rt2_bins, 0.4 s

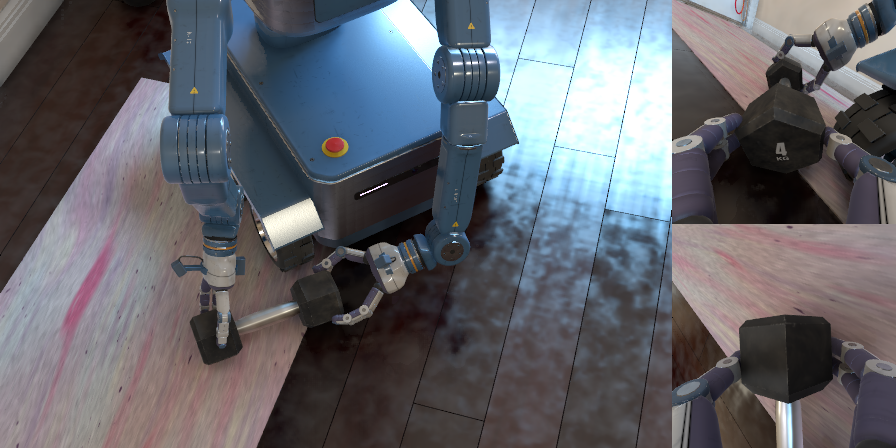R 337 -405 67, 42 -36 -83, -88 8 -47, 84, tips 0 -49 146, 12 52 147, -12 52 147. L 368 -190 62, -19 -95 -27, -93 9 35, 84, tips 0 48 146, 12 -53 147, -12 -52 146. Camera 1329 -561 1575, -57 24 -79, 45 89 -6

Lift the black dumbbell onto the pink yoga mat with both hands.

0 128 128 128 128 128 128 65 128 105 130 128 150 129 128 150 129 128 128 128 128 128 128 65 128 153 131 128 106 128 128 106 128
